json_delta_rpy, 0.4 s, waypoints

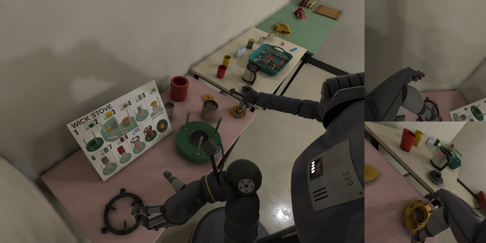R 226 -635 799, 5 -1 -100, -15 -99 0, 96, tips 15 -12 123, 23 104 125, 6 106 125, -10 41 66, -21 39 59. L 467 111 1135, 74 -20 -64, -26 -97 0, 96, tips 15 12 123, 21 -106 124, 4 -106 125, -13 -107 122, -28 -104 102. Camera 393 261 1621, 12 -63 -77, -95 -30 10

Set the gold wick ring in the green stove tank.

{"right": {"position": {"x": 0.5, "y": -0.6, "z": -19.2}, "rotation": {"roll": -0.6, "pitch": -0.3, "yaw": 0.0}, "thumb": {"thumb_x": 0.4, "thumb_y": -0.4, "thumb_z": 0.3}, "index": {"index_x": 0.0, "index_y": 2.4, "index_z": -0.5}, "middle": {"middle_x": -0.1, "middle_y": 0.4, "middle_z": -0.1}, "ring": {"ring_x": 0.0, "ring_y": 0.0, "ring_z": 0.1}, "little": {"little_x": -0.7, "little_y": 0.1, "little_z": -0.5}}, "left": {"position": {"x": 0.1, "y": -0.4, "z": 0.0}, "rotation": {"roll": 0.0, "pitch": 0.0, "yaw": 0.6}}}
